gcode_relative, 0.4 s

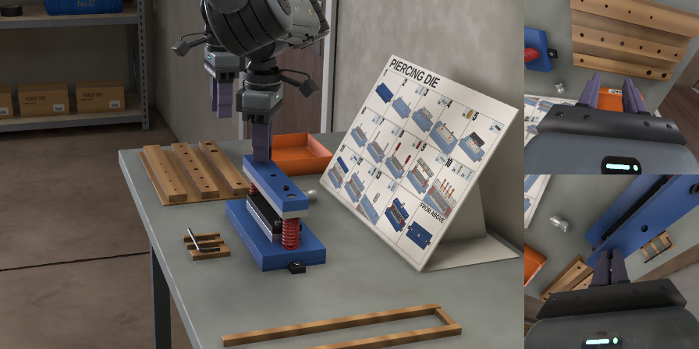R 337 75 135, 0 0 -100, -54 -84 0, 9. L 323 312 154, 0 0 -100, 0 100 0, 40. Base. Camera -65 -1207 605, 28 89 -35, 96 -29 1

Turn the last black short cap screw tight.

T1 G91 G1 X0.2 Y0.6 Z-0.2 A-0.1 B0.3 C-49.1 S0.0
